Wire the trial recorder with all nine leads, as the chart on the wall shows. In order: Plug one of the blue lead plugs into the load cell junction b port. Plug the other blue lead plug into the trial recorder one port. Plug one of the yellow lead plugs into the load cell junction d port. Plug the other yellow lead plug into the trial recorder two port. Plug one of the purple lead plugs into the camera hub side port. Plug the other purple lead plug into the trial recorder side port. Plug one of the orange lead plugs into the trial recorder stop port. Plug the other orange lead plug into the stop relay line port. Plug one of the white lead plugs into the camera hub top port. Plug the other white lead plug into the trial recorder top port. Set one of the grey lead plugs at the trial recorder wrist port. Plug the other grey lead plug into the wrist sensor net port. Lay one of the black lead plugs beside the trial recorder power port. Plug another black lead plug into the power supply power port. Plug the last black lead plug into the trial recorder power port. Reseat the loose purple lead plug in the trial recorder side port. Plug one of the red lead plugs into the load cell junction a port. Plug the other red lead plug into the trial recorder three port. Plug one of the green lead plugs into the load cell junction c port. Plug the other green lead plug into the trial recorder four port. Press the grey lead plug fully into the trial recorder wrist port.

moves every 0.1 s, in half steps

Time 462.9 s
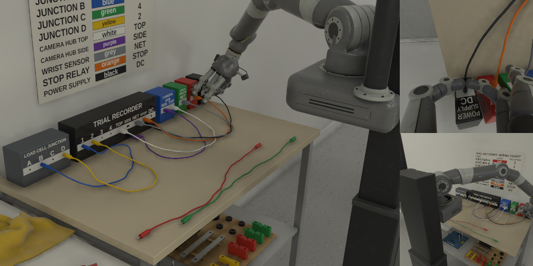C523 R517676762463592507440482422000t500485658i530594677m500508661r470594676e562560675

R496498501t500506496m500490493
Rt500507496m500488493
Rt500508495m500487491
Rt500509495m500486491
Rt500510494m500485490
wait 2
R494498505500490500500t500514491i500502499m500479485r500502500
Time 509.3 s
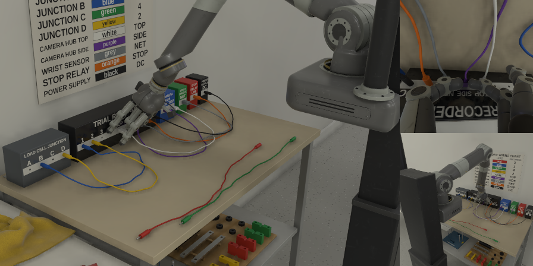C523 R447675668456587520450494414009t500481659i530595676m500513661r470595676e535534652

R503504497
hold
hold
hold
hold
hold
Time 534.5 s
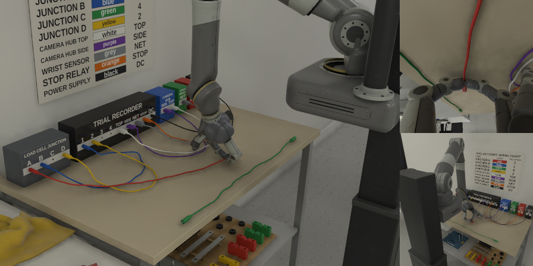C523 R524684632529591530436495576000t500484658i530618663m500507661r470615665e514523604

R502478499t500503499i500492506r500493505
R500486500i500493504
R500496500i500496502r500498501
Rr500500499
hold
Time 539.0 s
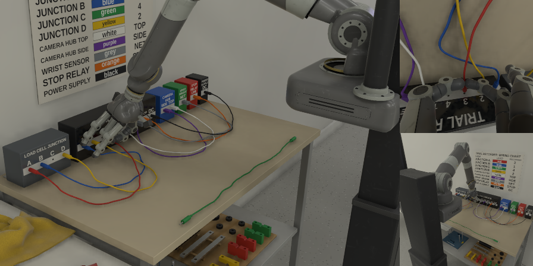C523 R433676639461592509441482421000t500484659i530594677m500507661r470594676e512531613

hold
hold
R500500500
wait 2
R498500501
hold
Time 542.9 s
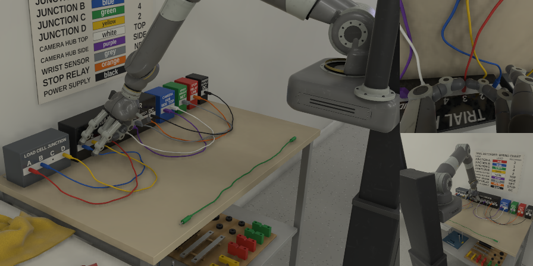C523 R430676641460592506447482417000t500485658i530594676m500508661r470594676e512534615

R503500497
hold
Rt500515490m500476482r500500501
Rt500512493i500497501m500481487r500497502
R502500496t500509495i500497502m500485491
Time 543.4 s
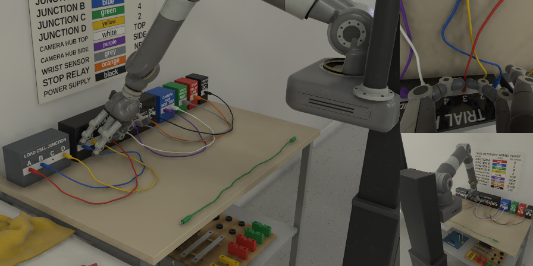C523 R430676641460592505448482417000t500485659i530593676m500507661r470593677e512533616

Rt500511494i500499501m500483489r500498501
Rt500513492i500501500m500481486r500501499
Rt500514491m500478484
Rt500516490i500502499m500476482r500502499
Rt500517489m500474480
Rt500513492i500501500m500480486
R500500497t500505498i500499500m500493496r500499500
R499500498t500499500m500501500
R497500500t500497500m500502500
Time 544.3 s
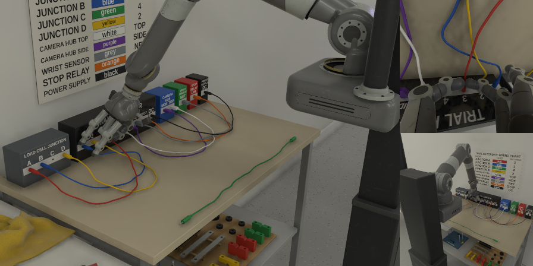C523 R430676641460592505448482417000t500484659i530593677m500507662r470593677e512533615

Rt500496500m500504500
R498500501t500495500m500505500
Rt500492500i500513494m500509499r500516492
Ri500523488r500521489
Rt500497499i500521488m500505499r500517490
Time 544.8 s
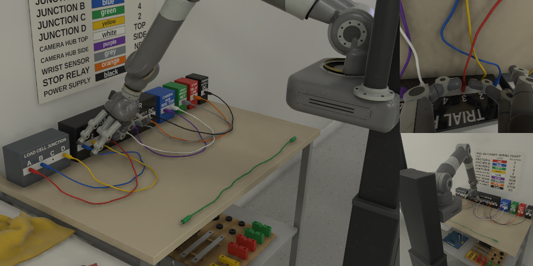C523 R430676641460592505448482417015t500477659i530605672m500516661r470606671e512533615

R503498500t500503499i500516489r500517488
R509488498t500505500i500511491r500512491
R516476491500498500500t500501500i500508493m500503500
R532466473502488499500t500499500i500505496r500505496
R548464451502476499500i500503498
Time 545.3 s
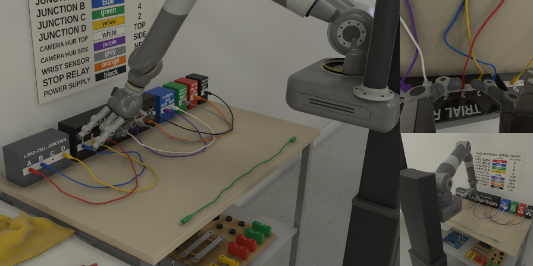C523 R432672639460592505449482416016t500479658i530622659m500519660r470622659e515527616

R559472433503466500500
R561482424503460500500
R561490421503458500500
R561494418503458500500i500501499
R560498416503458500500
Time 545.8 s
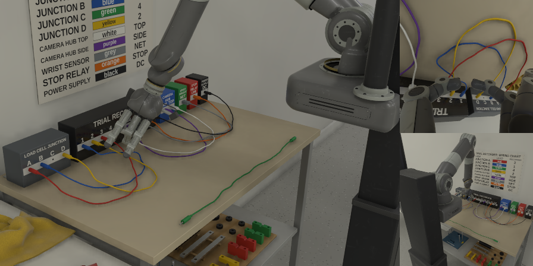C523 R450667617460591493485486402019t500478658i530624658m500520661r470625657e526517625

R560498416503458500500
R561502418501460502500e522498534
R561504418501460502500e520506538
R560504419500458500500e513510531
R558506418501458502500e508512522
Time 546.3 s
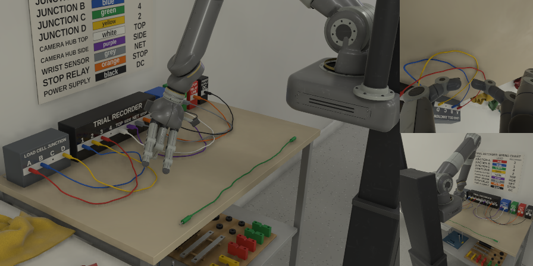C523 R467667594464591481524489404019t500477658i530623658m500520661r470625657e531516633

R558508418501458502500e503516519
R560508416501458502500
R560510416500460503500
R558512418500460503500e487526509
R558514418500458503500e481532503
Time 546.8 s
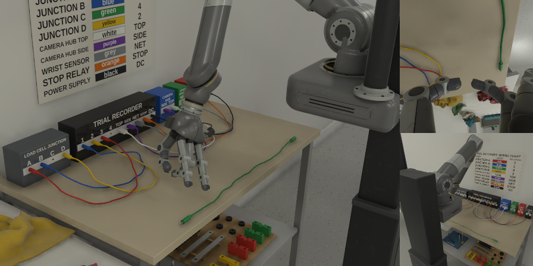C523 R484669571472591470560492420019t500477658i530623658m500520661r470625657e529521636

R557516419501458504500e475532493
R555520423501458504500e472538492
R548522430500462503500e470538486
R535524451500476500500e475536490
R520520475500490500500e486534502
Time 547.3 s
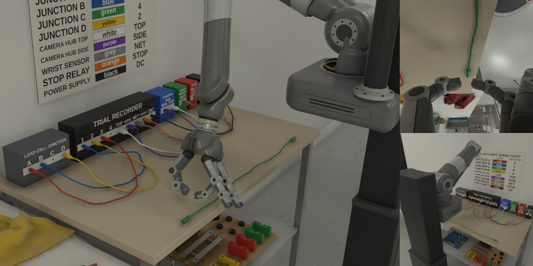C523 R497675552481591462584495445019t500477658i530623658m500520661r470625657e522531633

R509510489e495522510
hold
R500500500
hold
hold
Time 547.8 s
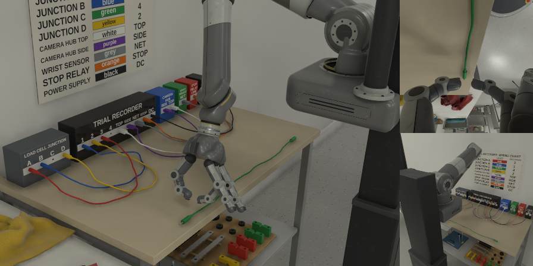C523 R499676551481591462584495446019t500477658i530623658m500520661r470625657e521534634

hold
R500500500
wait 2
R499514496500498500500
R496530493
R495542491
R495546494e486558512
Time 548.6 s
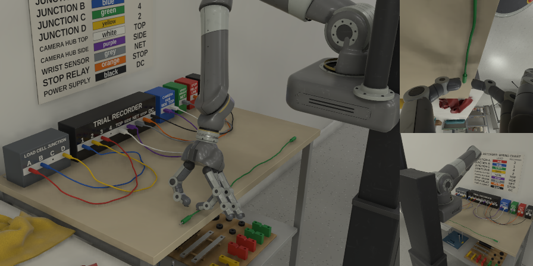C523 R498682549482591462585494447019t500477658i530623658m500520661r470625657e518540634

R500538497e494552518
R500524500e499534514
R500510500e502518511
Re501508504
hold
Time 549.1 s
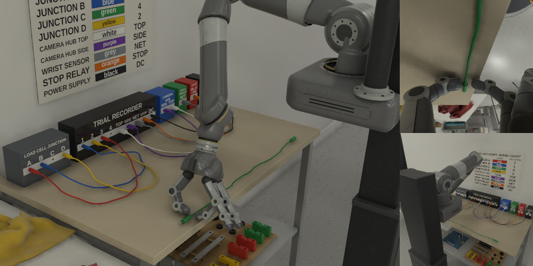C523 R498688549482591462585495447019t500478657i530623658m500520661r470625657e518548637

Rt500499502
hold
Rt500498502
hold
Rt500498502
hold
R500504500
R499504498t500502502m500495500
Rt500504501
Rm500494500
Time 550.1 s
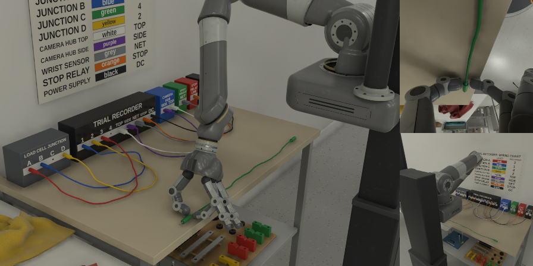C523 R497688549481591462585495447012t500481657i530623658m500516661r470625657e518548637

Rt500503501m500494500
Rt500503501m500494500
Rm500494500
Rt500503501m500495500
Rt500503501
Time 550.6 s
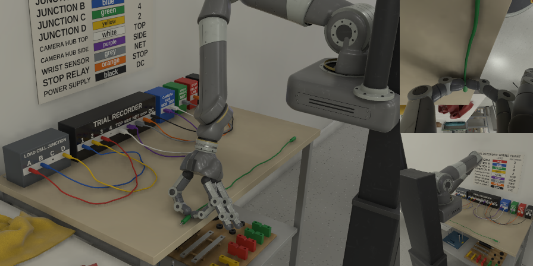C523 R497688549482591462585495447001t500484657i530623658m500508661r470625657e518548637

Rt500504501
R502506499t500500499i500501499m500497498r500499501
Rt500501499i500498501m500494496r500496503
Rt500502498i500494505m500492495r500493506
R502504499i500491507r500493506
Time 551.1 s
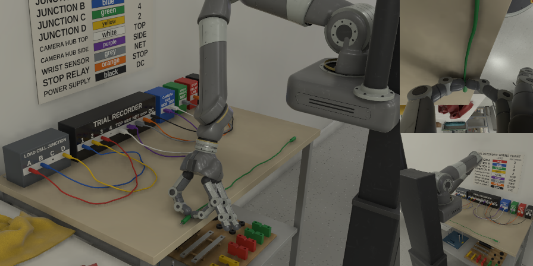C523 R497688549482591462585495447001t500484657i530616664m500508660r470620661e518548637

R502500499i500493505r500492506
R502496499i500495503r500492506
R500492500i500499501r500492506
R500488500t500502499m500495497r500492505
R500482500t500502500i500506496m500496499
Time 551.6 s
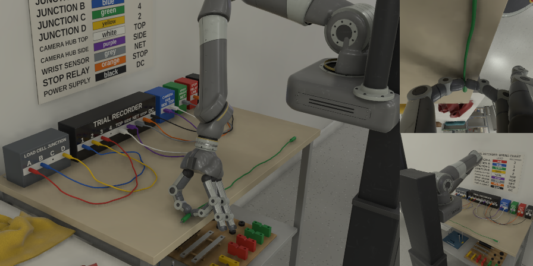C523 R498686549482591462585495447001t500484657i530607671m500508660r470608670e518547637

R500476500i500507495r500499500
R500474500i500506495r500500499
R500478500i500506496m500497498r500501499
R500488500
R502498499500498500500r500502499
